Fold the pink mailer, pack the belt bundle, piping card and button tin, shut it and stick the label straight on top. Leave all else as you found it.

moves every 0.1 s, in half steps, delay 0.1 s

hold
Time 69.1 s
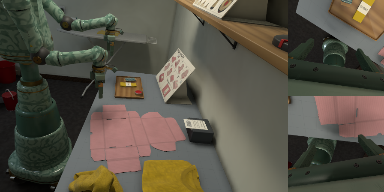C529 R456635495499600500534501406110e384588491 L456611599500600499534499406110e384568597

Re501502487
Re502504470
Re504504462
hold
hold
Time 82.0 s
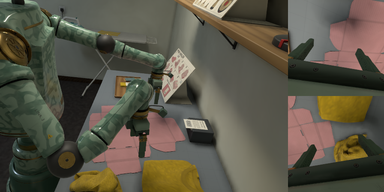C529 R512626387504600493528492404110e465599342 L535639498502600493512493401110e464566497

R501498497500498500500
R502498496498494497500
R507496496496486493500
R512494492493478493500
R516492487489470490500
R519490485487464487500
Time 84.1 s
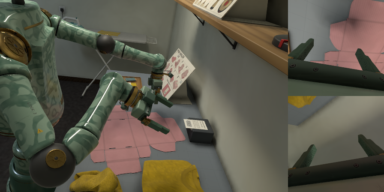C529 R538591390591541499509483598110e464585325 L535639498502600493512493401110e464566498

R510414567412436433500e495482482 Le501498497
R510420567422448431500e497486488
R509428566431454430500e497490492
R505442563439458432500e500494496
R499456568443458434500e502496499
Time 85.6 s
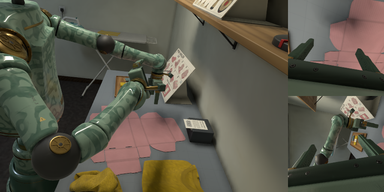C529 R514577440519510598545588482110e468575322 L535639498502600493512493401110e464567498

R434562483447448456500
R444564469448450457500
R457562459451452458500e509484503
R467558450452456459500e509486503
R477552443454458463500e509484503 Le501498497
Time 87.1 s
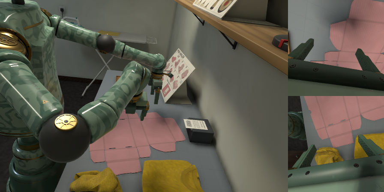C529 R500608403492595529598503517110e474562322 L535639499502600493512493401110e464566497

R509500477488492493500
R507500486492494495500
R503500493495496496500
R501498497
hold
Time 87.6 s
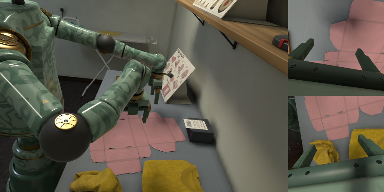C529 R502609399495598520597500524110e474562322 L535639498502600493512493401110e464566497

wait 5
R498498501
hold
hold
hold
R498502501 Le495514518
R498506501 L499498498e491526534
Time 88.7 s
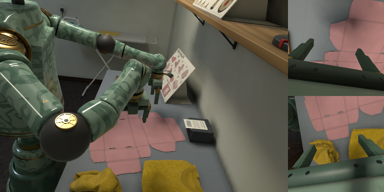C529 R502608399496598520597500523110e474561322 L535639498502600493512493401110e464566497

R498512501e503512501 L498498501e490534540
R500518500e504516500 Le493536538
R499524498e504522500 Le495538537
R499530498498500501500e506528498 Le497540535
R499534498e506534498 Le499540532
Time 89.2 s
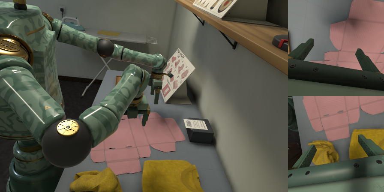C529 R502613399495598520597500523110e475565322 L535638498502600493512493401110e462574507

R500538500e506538498 Le501540531
R500540500e505538497 L499496498e503540527
R498542501e505540497 Le505538526
R497542499e505540497 Le505536523
R497542499e505540497 L498500501e507534522
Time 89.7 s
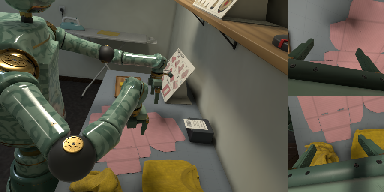C529 R502624399495598520597500523110e476575322 L535638498502600493512493401110e462585515

R500542500e507540496 Le508532519
R500538500e508538497 L499500498e509530518
R500534500e507538496 Le511530517
R500530500e507536496 Le511530517
R498526501e507530496 L500500500e511524514
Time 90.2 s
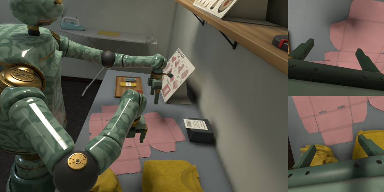C529 R502634399495598520597500523110e478585321 L535638498502600493512493401110e464594520

R497522499e505522497 Le509518511
R497514499e502516496
R497508499 L497500499
hold
hold
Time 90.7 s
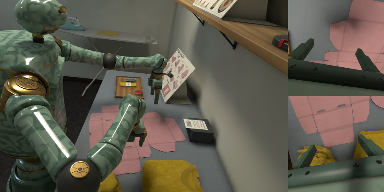C529 R502639399495598520597500523110e479591320 L535638499502600493512493401110e466598523

hold
hold
R499522503502500499490 L498520497500500500460
R499546503 L497542495500500500460
R499570503 L496568493498498501460
R499582503501500502500 L497582492
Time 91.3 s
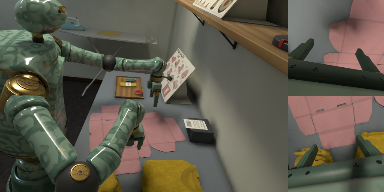C529 R502645399495598520597500523100e478593321 L535644498502600493512493401110e465601522

R498584501 L497584495
R499576498 L498576497499500498478
R497556499 L498556497
R498538501 L499538498
R500526500 L500524500
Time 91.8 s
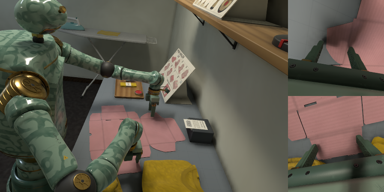C529 R502664400494598521597501523100e476602322 L535663496501600491513491401064e463609519

R500520500 L498518501
R499516498
hold
hold
R499520498 L500508493
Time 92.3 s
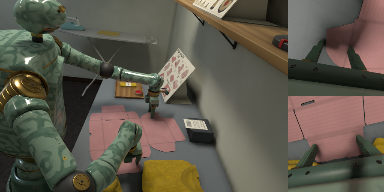C529 R502666400495598521597500523100e476604322 L535665497502600492513492401064e463610518

R499522498 L501506487
R499524498 L502506484498498501500
L502506482
L504506483
L504506488496500498500
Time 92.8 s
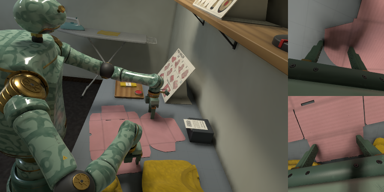C529 R502666400495598521597500523100e476604323 L535666495502600494513494401065e464610516

L503504491500498486500
L503504493503498472500
L502504492505498463500
L500502493505498463500
L499504491505498463500
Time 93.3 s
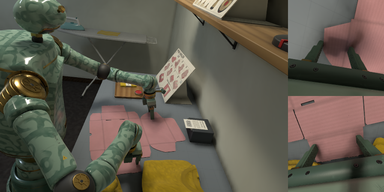C529 R502666400495598521597500523100e476604323 L535665495523597499514496401064e458615523

L499504491504496466500
L502502492499486479500
L507500493487478494500
L510488493466484503500
L508478490449496507500
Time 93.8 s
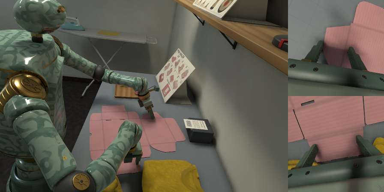C529 R502666400495598521597500523100e476604322 L536664495541591501525489404065e450621529

L504472488441506508500
L503470486437512510500
L502474484438516511500
L504478483443516511500
L506486484451516508500
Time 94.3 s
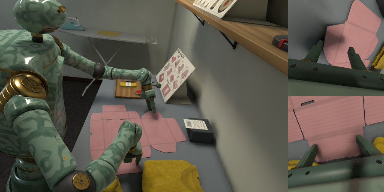C529 R502666400495598520598500522100e476604322 L536658494531583453521446419065e448620533

L505494485458514506500
L497498488476516506500
L489502490490520507500
L487502492497520509500
L487504494498520511500
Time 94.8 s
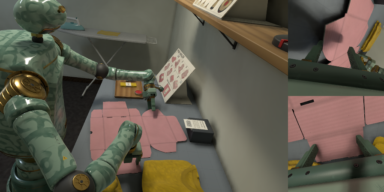C529 R502666400495598521598500522100e476604322 L535657492516571431514429431064e453617529

L487502494499522510500
L485504495498520508500
L491502497499512506500
hold
L501500497
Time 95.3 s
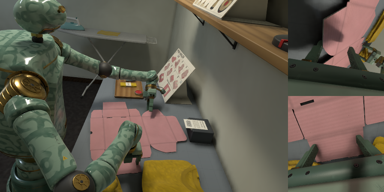C529 R502666400495598521598500522100e476604322 L531658491501570429508429430064e459613524

hold
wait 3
L504502500
hold
hold
L503502501
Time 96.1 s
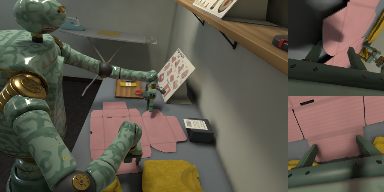C529 R502666400495598521598500522100e476604322 L531658491501571429509429430064e459612524

hold
hold
L503496501500502500460
L503492501500504500460
L503494498500504500460
L502498492501502497476
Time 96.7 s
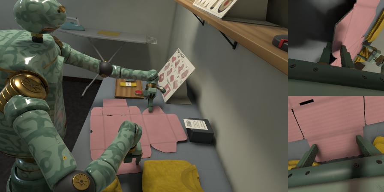C529 R502666400495598520598500522100e476603322 L531657492500570429507429430024e460611524

L494490494502500484500
L488476503504502469500
L482466502506504458500
L478460500506506453500
R499524498500498500500 L473460499504508452500
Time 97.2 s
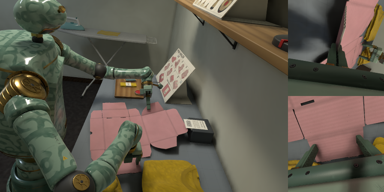C529 R502666400495598521597500522100e476604322 L529651490517570431491431428002e450619532

L470464498503510453500
L467468497501512454500
L466470496501514454500
L463472495501514454500
L461474495501516454500e440538499
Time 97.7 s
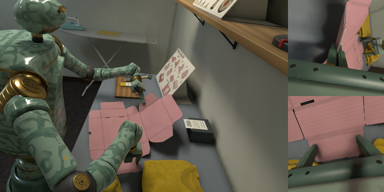C529 R502666400494598521597500525100e476604322 L521642490541557429458443429002e431629539

L460478493502520456500
L460484493503522457500
L458486494503524457500
L457488492502526458500
L460492493503528460500
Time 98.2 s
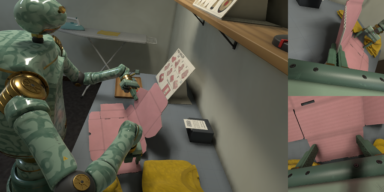C529 R502666400494598521597500525100e476604322 L511636489550537422429466439002e416638537

L462496493505532463500
L464498492507534467500
L464500492510536467500
L465504494510536467500e503500498
L465506494511534469500
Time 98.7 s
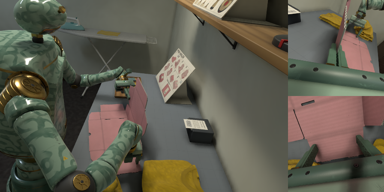C529 R502666400494598521597500525100e476604322 L501635487537524410408496461002e411641535

L464508492513532468500
L460512490516530466500
L460516490518526465500
L459518488520526465500
L462518489521524470500
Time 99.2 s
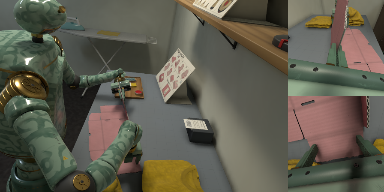C529 R502666400494598521597500525100e476604322 L491637485521524405406531487002e410642533

L467520490520520473500
L470522491520518473500
L473522491520518475500e488506493
L476522492519516478500
L480522494517514482500
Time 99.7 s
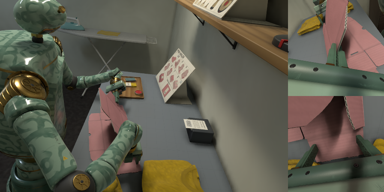C529 R502666400494598521597500525100e476604323 L482642483514535407418557510002e406643532

L488514496511510491500
L494508499
hold
hold
hold
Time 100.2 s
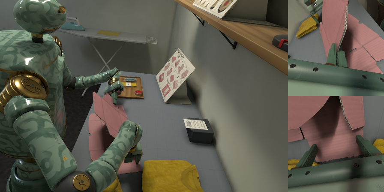C529 R502666400494598521597500525100e476604323 L480643482513539409425563516002e404644531

L514494503494494516500
L529484508485488529500
L544478512482482538500
L552476514482480542500
L556478513484482546500
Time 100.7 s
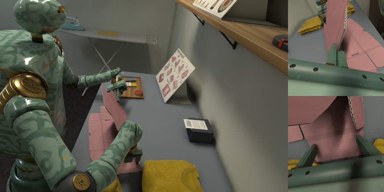C529 R502666400494598521597500525100e476604323 L486639484514531406413549503002e408643533

L558482512486484548500
L558488512488484548500
L558492512491488549500e551476510
L558498512492490550500
R500518496 L555500512494492549500
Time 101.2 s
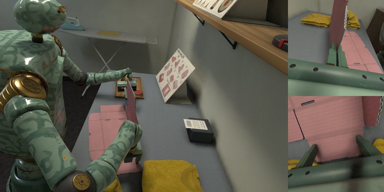C529 R502666400494598521597500525100e476604323 L500635487512523403401507489002e420637537

R500490496500506500500 L549502509496494541500
R501464494500508500500 L539502508497494533500
R501460497 L519500504500496519500
hold
hold
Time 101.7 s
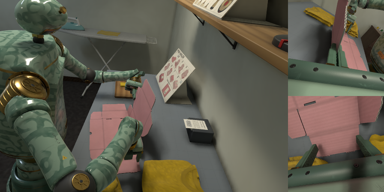C529 R502660399495598521598500522100e476601321 L509635489510521403404477485002e431631538

hold
hold
L498500501
L497500502
L497500502
hold
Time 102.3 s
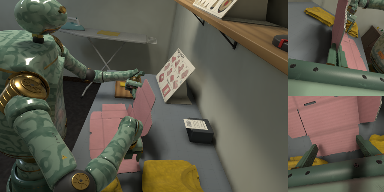C529 R502660399495598521598500521100e476601321 L509635489510521403404477485002e431631538

hold
hold
B494505500
B485513500
L492498503 B476520500
B473522501
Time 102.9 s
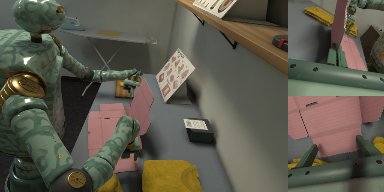C529 R498661402495598521598500521100e473601323 L504635491510521403404477485002e428631539

B476519500
B485512500
hold
L503502498
R502500499
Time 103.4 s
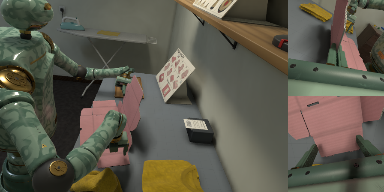C529 R488660407495598521598500521100e462601328 L494635496510521403404477485002e416631545

hold
hold
hold
hold
L500498500500500500528
